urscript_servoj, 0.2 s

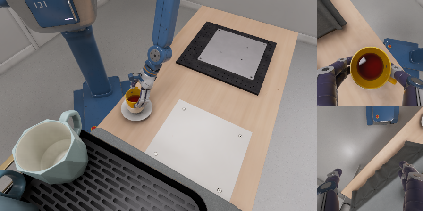R joints 136 0 55 0 -79 -90, 662 -224 1116, 0 0 -100, 0 100 0, 126, tips 0 -75 146, 12 74 147, -12 74 147. L joints 135 36 116 13 -22 -29, 461 234 854, 7 -49 -87, -99 -15 0, 70, tips 0 45 145, 12 -41 147, -12 -42 147. Torso joints 716. Camera 956 208 1508, -54 15 -83, 25 97 0
servoj([2.3659, -0.0009, 0.9664, 0.0003, -1.3767, -1.5699]) # right
rq_move(0) # right
set_thumb([0.000, -0.075, 0.146]) # right
set_index([0.012, 0.074, 0.147]) # right
set_middle([-0.012, 0.074, 0.147]) # right
servoj([2.3517, 0.6272, 2.0203, 0.2194, -0.3810, -0.5044]) # left
rq_move(113) # left
set_thumb([0.000, 0.045, 0.145]) # left
set_index([0.012, -0.041, 0.147]) # left
set_middle([-0.012, -0.042, 0.147]) # left
set_torso([0.716])

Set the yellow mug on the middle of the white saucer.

servoj([2.3667, -0.0006, 0.9691, 0.0002, -1.3763, -1.5702]) # right
servoj([2.3419, 0.6258, 2.0170, 0.2374, -0.3771, -0.5241]) # left
rq_move(143) # left
set_thumb([0.000, 0.016, 0.139]) # left
set_index([0.012, -0.018, 0.142]) # left
set_middle([-0.012, -0.019, 0.143]) # left
